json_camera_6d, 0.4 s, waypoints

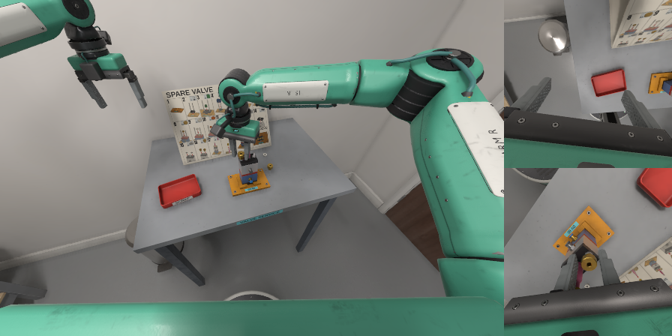R -37 -45 550, 0 69 72, -95 -23 22, 32. L -384 -192 498, 0 69 72, 100 -1 1, 110. Camera 528, 0 -69 -72
{"right": {"position": [-0.037, -0.045, 0.550], "rotation": [-0.316, 0.686, -0.655, -0.949, -0.230, 0.217], "gripper": 0.032}, "left": {"position": [-0.384, -0.192, 0.498], "rotation": [-0.015, -0.719, 0.695, 1.000, -0.011, 0.010], "gripper": 0.110}}

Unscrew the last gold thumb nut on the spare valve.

{"right": {"position": [-0.040, -0.047, 0.552], "rotation": [-0.839, 0.390, -0.380, -0.544, -0.609, 0.577], "gripper": 0.029}, "left": {"position": [-0.384, -0.192, 0.498], "rotation": [-0.015, -0.720, 0.694, 1.000, -0.010, 0.011], "gripper": 0.110}}
